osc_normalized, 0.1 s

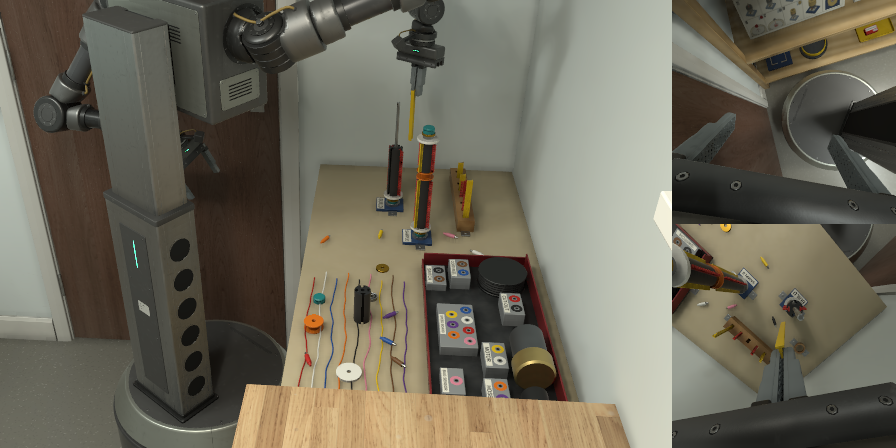R 476 -362 1105, -8 -1 -100, -8 100 -1, 3. L 134 105 808, 30 -34 -89, -95 -18 -25, 110. Base. Camera -1005 -1365 1814, 64 55 -53, 66 -76 1

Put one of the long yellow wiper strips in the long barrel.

[-0.009, 0.025, -0.024, -0.002, 0.002, -0.041, 1.00, 0.000, 0.000, 0.000, 0.000, 0.000, 0.000, -1.00, 0.000, 0.000, 0.000]
